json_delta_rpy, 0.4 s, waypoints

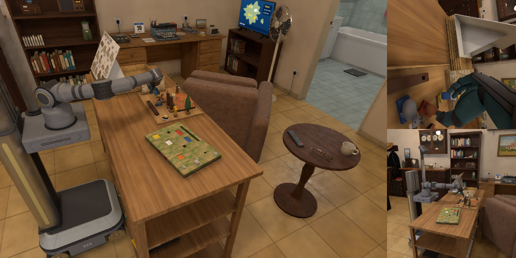R 602 114 86, 46 21 -86, -38 93 2, 39, tips 13 14 104, 18 66 105, 3 66 105. Base. Camera 192 -1170 752, 39 72 -58, 89 -45 4

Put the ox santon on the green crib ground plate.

{"arm": {"position": {"x": 32.2, "y": 18.7, "z": -56.4}, "rotation": {"roll": -0.1, "pitch": -3.1, "yaw": 6.8}, "thumb": {"thumb_x": 0.1, "thumb_y": -0.2, "thumb_z": 0.0}, "index": {"index_x": -0.1, "index_y": -0.5, "index_z": 0.0}, "middle": {"middle_x": 0.1, "middle_y": -0.2, "middle_z": -0.1}}, "base": {"forward": 0.2, "left": -0.1, "turn_left": 0.0}}
